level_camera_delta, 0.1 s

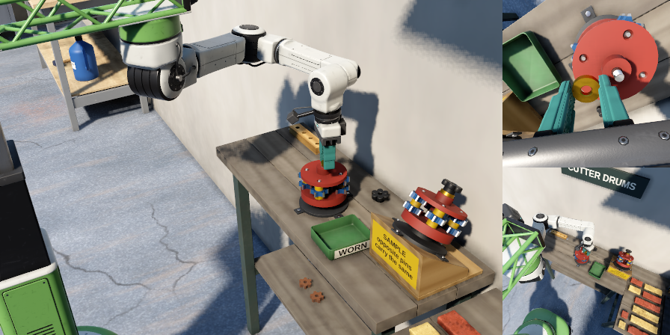R 148 824 1368, 0 100 0, -13 0 99, 32. Base. Camera 990, -3 52 85, 100 7 0

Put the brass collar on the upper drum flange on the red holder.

R495496534501502500490 B500500500
